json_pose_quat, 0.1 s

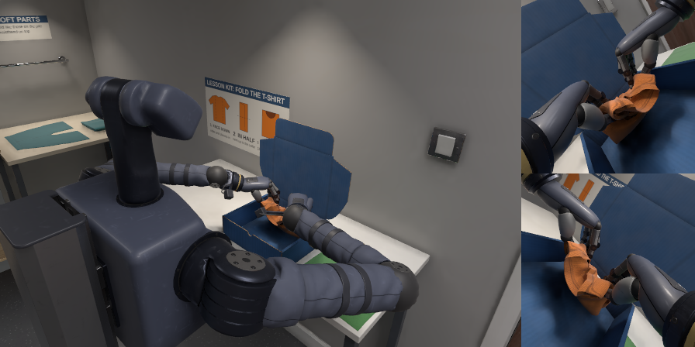R 590 41 920, 44 27 -86, 73 45 52, 1, tips 15 35 125, 22 51 126, 2 51 127, -12 44 120, -27 49 109. L 595 136 920, 41 -32 -86, -68 53 -51, 4, tips 19 -37 125, 21 -58 127, 4 -55 126, -12 -48 120, -27 -49 109. Base. Camera -213 -516 1549, 67 59 -44, 67 -75 1
{"right": {"position": [0.590, 0.041, 0.920], "rotation": [0.130, 0.468, 0.842, 0.235], "gripper": 0.001, "thumb": [0.015, 0.035, 0.125], "index": [0.022, 0.051, 0.126], "middle": [0.002, 0.051, 0.127], "ring": [-0.012, 0.044, 0.120], "little": [-0.027, 0.049, 0.109]}, "left": {"position": [0.595, 0.136, 0.920], "rotation": [0.117, -0.423, 0.866, -0.240], "gripper": 0.004, "thumb": [0.019, -0.037, 0.125], "index": [0.021, -0.058, 0.127], "middle": [0.004, -0.055, 0.126], "ring": [-0.012, -0.048, 0.120], "little": [-0.027, -0.049, 0.109]}, "base": [0.000, 0.000, 0.000]}

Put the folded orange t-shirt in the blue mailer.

{"right": {"position": [0.580, 0.041, 0.912], "rotation": [0.133, 0.467, 0.842, 0.236], "gripper": 0.000, "thumb": [0.019, 0.073, 0.106], "index": [0.018, 0.029, 0.115], "middle": [0.005, 0.039, 0.120], "ring": [-0.011, 0.043, 0.119]}, "left": {"position": [0.585, 0.136, 0.911], "rotation": [0.118, -0.423, 0.865, -0.244], "gripper": 0.000, "thumb": [0.020, -0.073, 0.106], "index": [0.019, -0.033, 0.116], "middle": [0.004, -0.044, 0.120], "ring": [-0.012, -0.047, 0.120], "little": [-0.027, -0.050, 0.109]}}
